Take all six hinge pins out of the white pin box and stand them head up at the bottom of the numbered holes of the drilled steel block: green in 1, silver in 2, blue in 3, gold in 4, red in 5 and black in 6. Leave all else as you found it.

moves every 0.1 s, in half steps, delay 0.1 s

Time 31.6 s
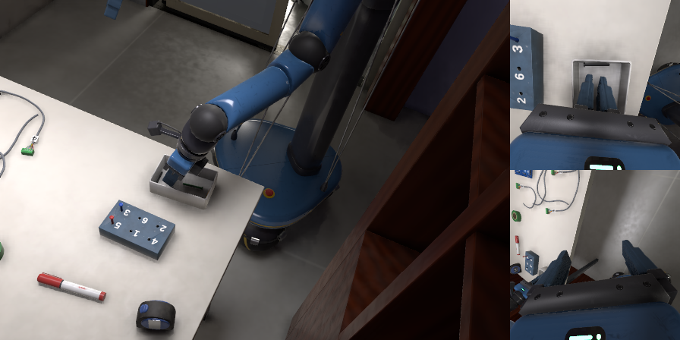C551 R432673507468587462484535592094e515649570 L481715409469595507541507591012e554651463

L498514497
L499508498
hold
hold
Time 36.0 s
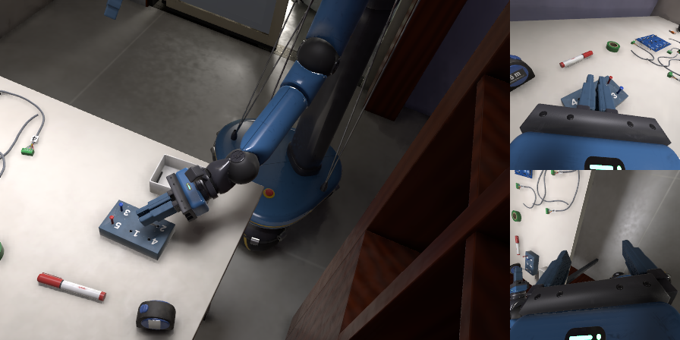C551 R432673507468587462484535592094e515649570 L470700372416535458455499589008e559652460

L504506502
L504504502502500496500
L505502504505500489500
L506500506509500482500
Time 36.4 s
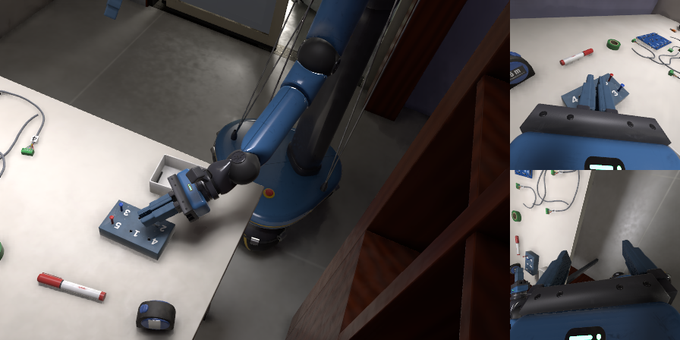C551 R432673507468587462484535592094e515649570 L470701372417537459455499589008e559652460

L508500504513500477500
L509500506515500473500
L511500505514502471500
L509502503514502474500
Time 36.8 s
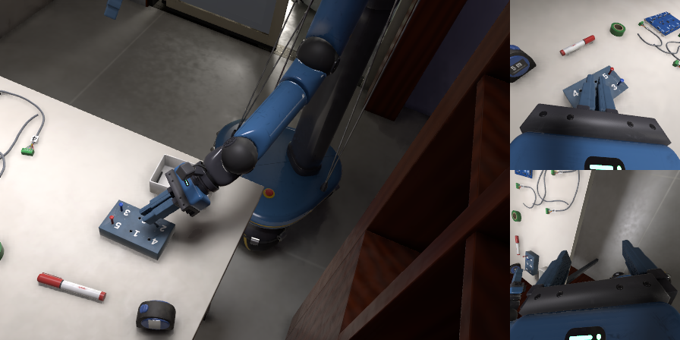C551 R432673507468587462484535592094e515649570 L472701374425556464455499590008e559652460

L509502503514500474500
L511504505513500472500
L511504505514500471500
L508504504515500473500
